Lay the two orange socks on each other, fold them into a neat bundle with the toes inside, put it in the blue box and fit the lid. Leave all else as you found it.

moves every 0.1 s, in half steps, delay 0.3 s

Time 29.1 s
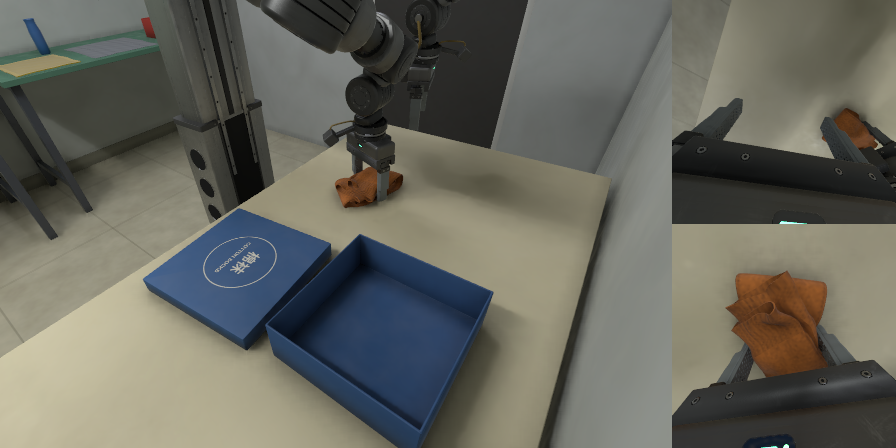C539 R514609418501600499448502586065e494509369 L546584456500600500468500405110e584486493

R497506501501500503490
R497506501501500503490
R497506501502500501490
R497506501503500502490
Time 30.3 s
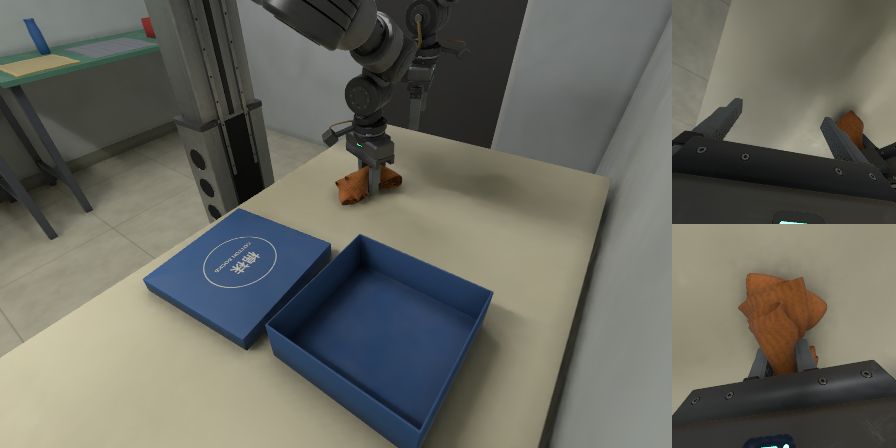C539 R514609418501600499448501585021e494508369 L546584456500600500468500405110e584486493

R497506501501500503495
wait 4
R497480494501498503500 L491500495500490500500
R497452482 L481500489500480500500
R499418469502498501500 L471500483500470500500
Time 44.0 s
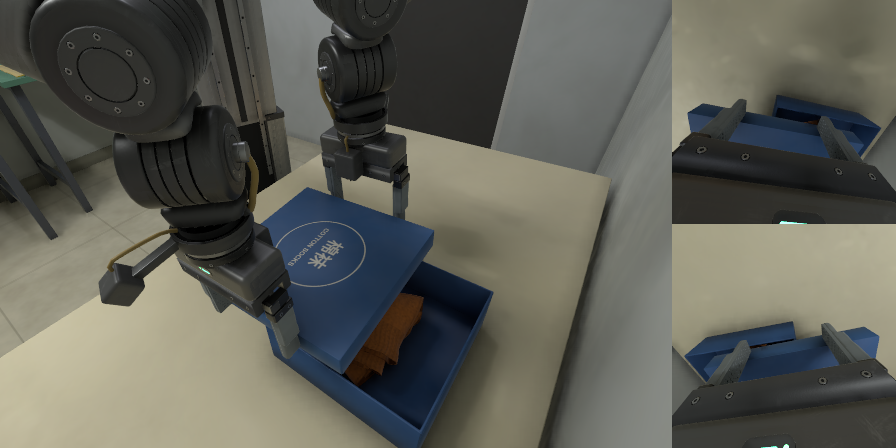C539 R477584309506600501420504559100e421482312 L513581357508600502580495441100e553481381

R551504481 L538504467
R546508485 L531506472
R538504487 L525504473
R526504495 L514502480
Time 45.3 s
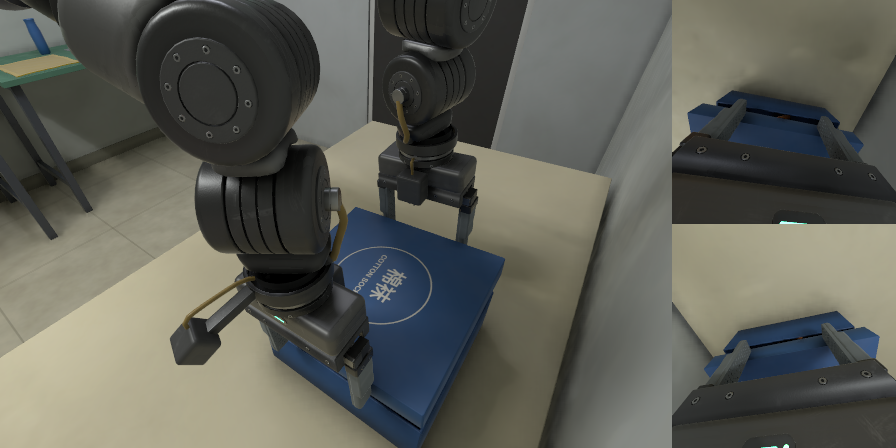C539 R491586299507600501421505560100e437486319 L528583347509600502579494440100e557481383

R512512507501498498500 L499512495499498502500
R517504510 L502504497
R519500511 L506498497
R519500511 L505498496
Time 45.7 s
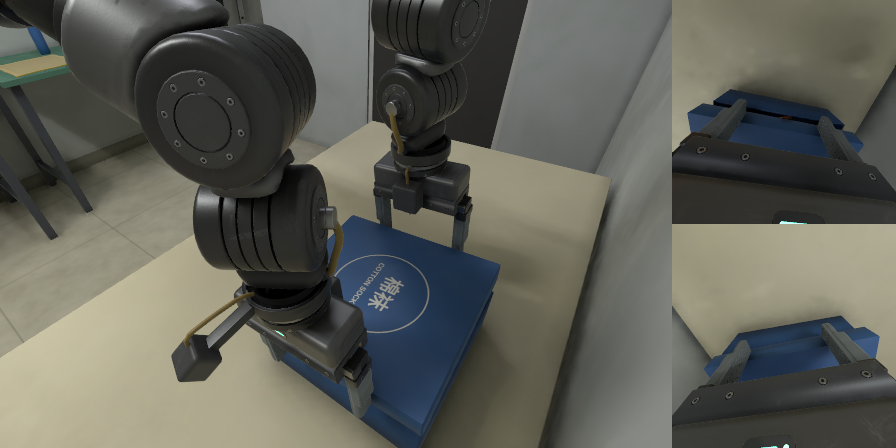C539 R491590298509600500419507559100e437488319 L527586347510599501580492441100e555484383

R516500509500498500500 L500502496497500505500
R511500509501498503500 L497508494498498508500
R509502508501498505500 L496512495497498510500
R507502509500500507500 L494514494497500512500
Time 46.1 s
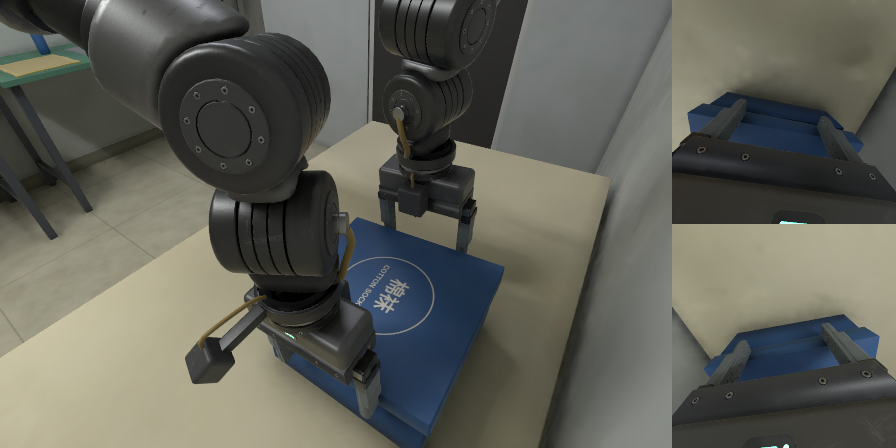C539 R494591298508600500419506559100e441489321 L529587347510599502581493441100e557484384

R507502509500500507500 L494514494497500512500
R507502509499498506500 L494512494497500510500
hold
L491502495
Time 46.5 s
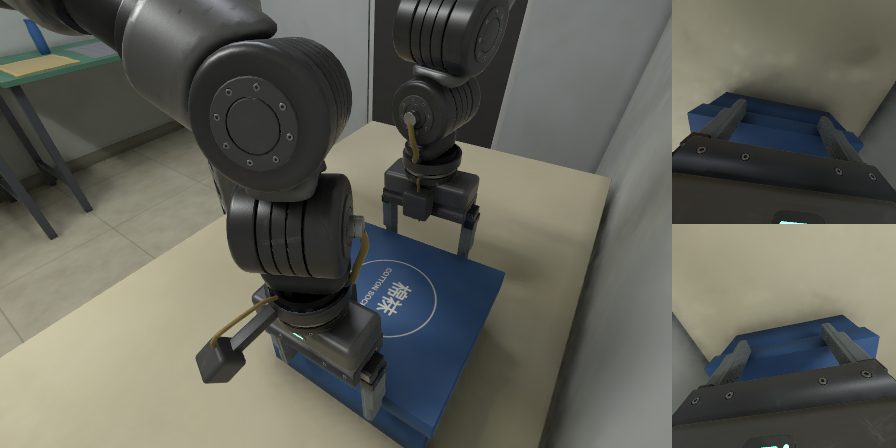C539 R494591299504600500419503559100e444490324 L529590348505600501581496441100e559486385

L492498493
hold
hold
hold
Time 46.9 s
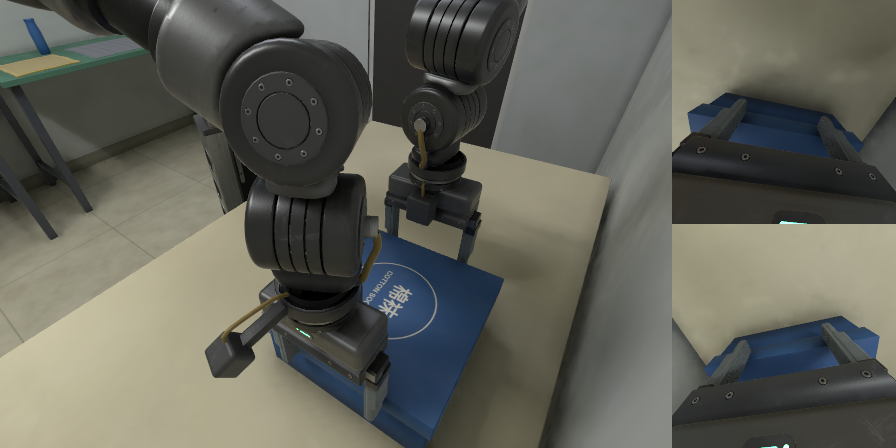C539 R494591299500600499419501559100e447490326 L530592348502600500581498441100e560488387

R507508509 L494506494
R507518509 L492514493
R505524508 L491520495
R507522509 L492518493
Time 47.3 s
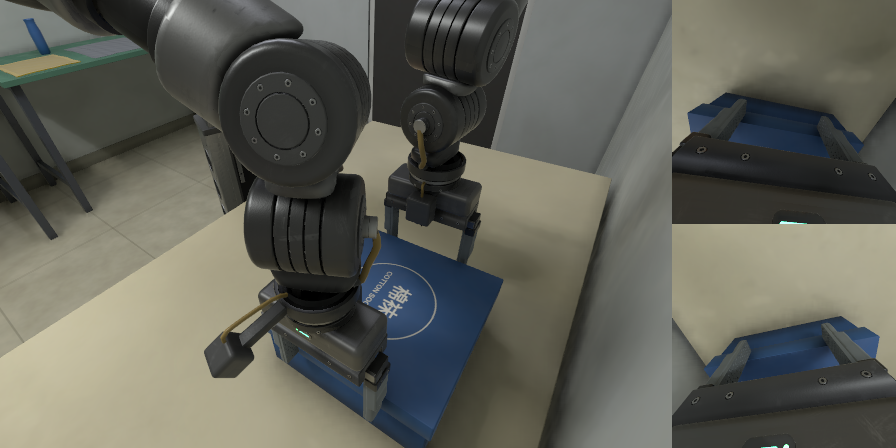C539 R494592299500600499419501559100e447490326 L530592347502600500581498441100e560488387

R507512509 L494512494
R507504509
hold
hold
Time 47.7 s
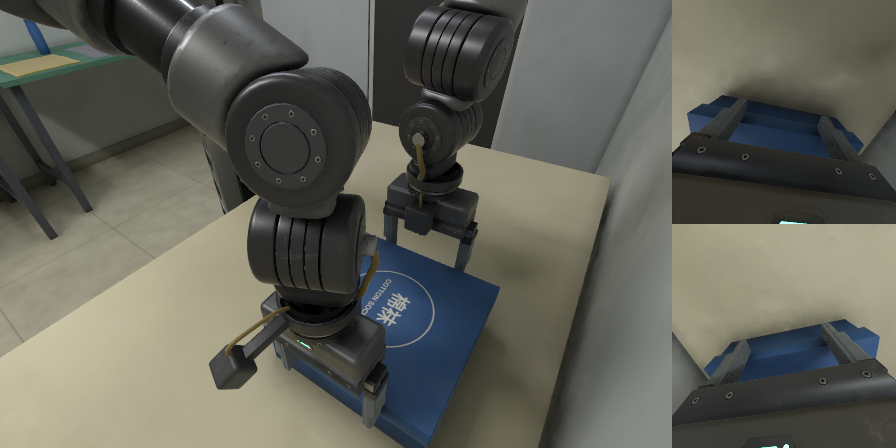C539 R494596298500600499419501559100e449494328 L529596347502600500581498441100e559491387

R499498497503500499500 L501496505501500503500
R491492488 L510490515
R481480484 L516478528501500503500
R477466491 L511466537e537468515
R471444506 L502446548
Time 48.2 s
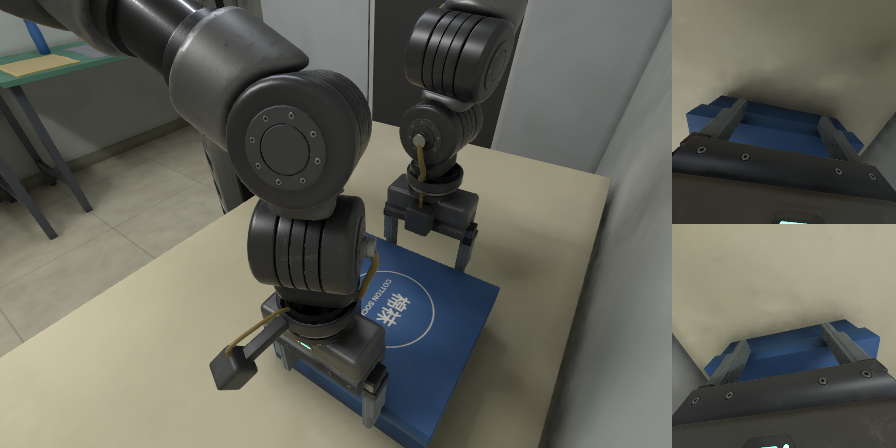C539 R494596298500600500419500559100e449494328 L529596348501600500581499441100e561491388

R465426519e437432449 L493428556
R461414526e433424451 L487416562
R461416530502500501500 L487416562
R468430527 L489428554
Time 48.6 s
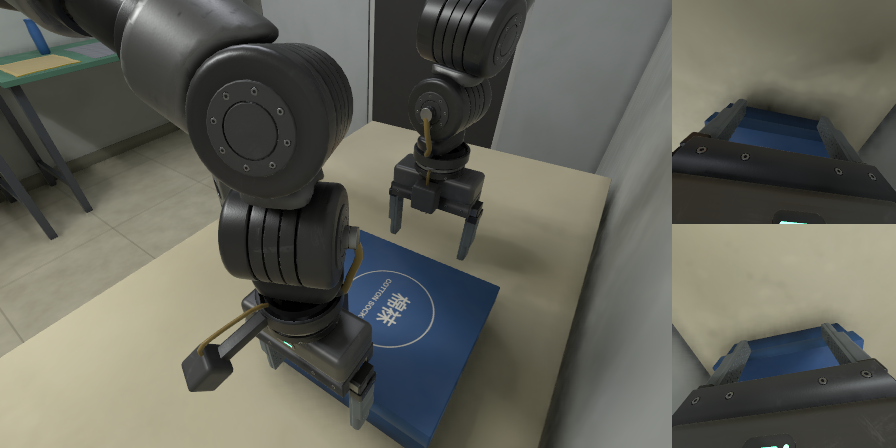C539 R490590297500600500419500559100e443489322 L532590354500600500581500441100e567486390

R477444519 L492444542
R487470511 L496470523
L499488509
R497500501
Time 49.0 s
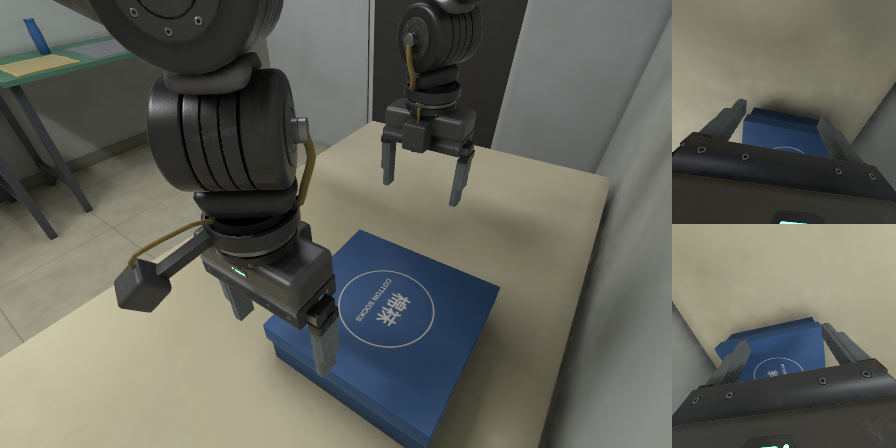C539 R482572303500600500419500559100e428473313 L529572367500600499581499441100e575474395

hold
hold
hold
hold
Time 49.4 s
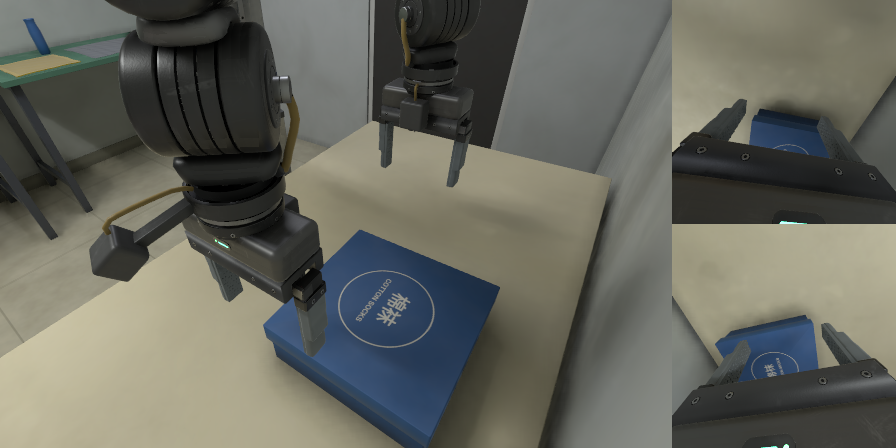C539 R481570304500600500419500559100e427472313 L529570369500600500581500441100e575473395

hold
hold
hold
hold
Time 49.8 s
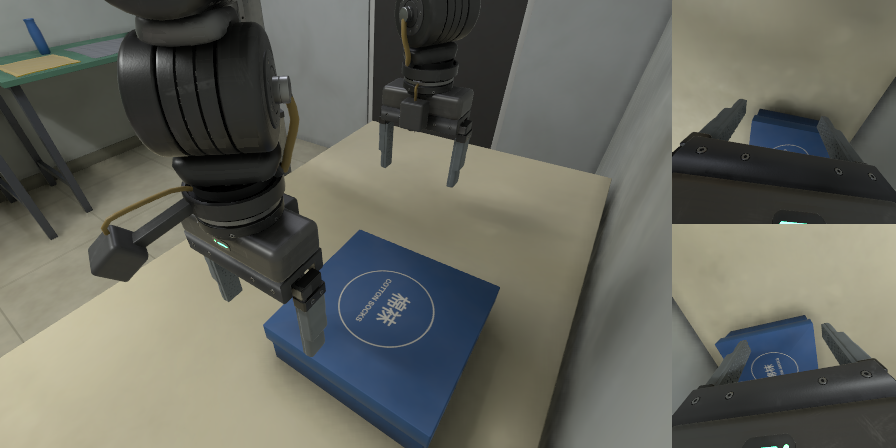C539 R481570303500600500419500559100e427472313 L528570369500600500581500441100e575473395

hold
hold
hold
hold
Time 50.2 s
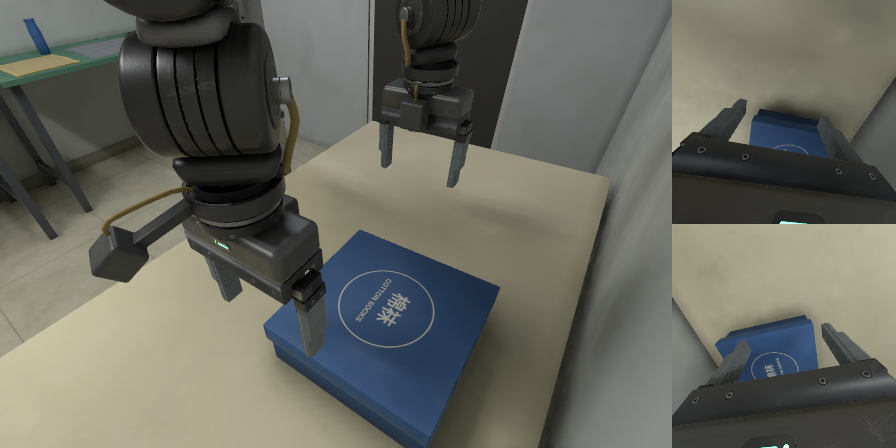C539 R481570303500600500419500559100e427472313 L528570369500600500581500441100e575473395

hold
hold
hold
hold
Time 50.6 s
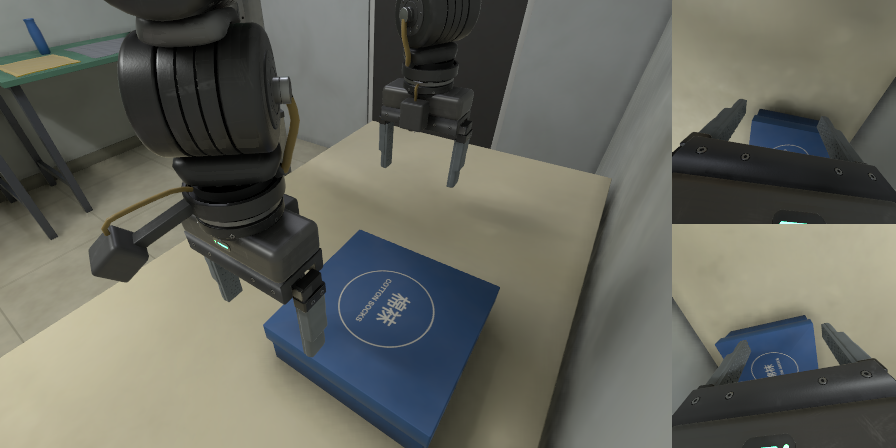C539 R481570304500600500419500559100e427472313 L528570369500600500581500441100e575473395

done
